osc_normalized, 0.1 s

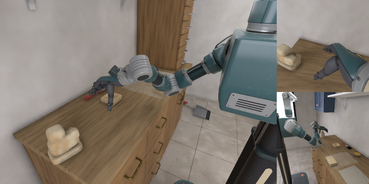R 515 155 164, 28 29 -91, 95 -22 22, 96, tips 15 -12 123, 21 105 125, 4 106 125, -13 107 122, -28 105 102. Camera 139 541 491, 41 -77 -49, -88 -47 2

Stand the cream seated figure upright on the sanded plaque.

[0.031, 0.154, 0.020, 0.035, -0.024, -0.006, -1.00, 0.000, 0.000, 0.000, 0.000, 0.000, 0.000, 0.000, 0.000, 0.000, 0.000, 0.000, 0.000, 0.000, 0.000, 0.000]
